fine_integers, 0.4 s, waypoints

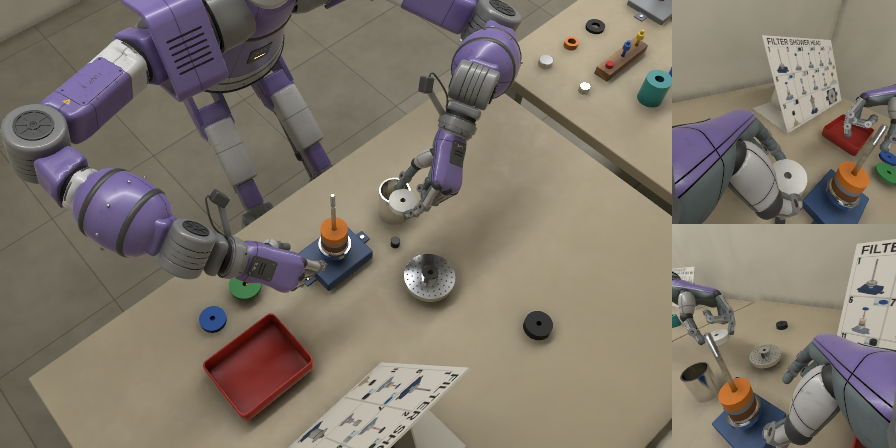R 517 -201 127, -28 58 -77, 90 43 0, 35, tips 15 12 125, 15 81 125, 6 43 75, -10 40 66. L 535 0 147, -24 -60 -76, -93 37 0, 26, tips 15 -18 124, 15 -75 125, 6 -44 67, -10 -42 60. Base. Camera 1044 -469 1142, -45 29 -84, 57 82 -2
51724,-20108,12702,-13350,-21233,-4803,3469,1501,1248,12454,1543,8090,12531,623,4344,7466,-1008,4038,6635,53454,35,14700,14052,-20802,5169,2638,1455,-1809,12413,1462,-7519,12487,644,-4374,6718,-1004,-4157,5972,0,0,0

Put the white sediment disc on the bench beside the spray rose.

50687,-14547,12202,-13225,-21288,-4780,3486,1531,1270,12450,1494,8124,12527,624,4348,7498,-1006,4039,6581,55457,4724,6700,15278,-20181,5590,1179,1488,-2342,12352,1514,-6981,12427,642,-4373,6763,-1002,-4160,5963,-48,-1,0
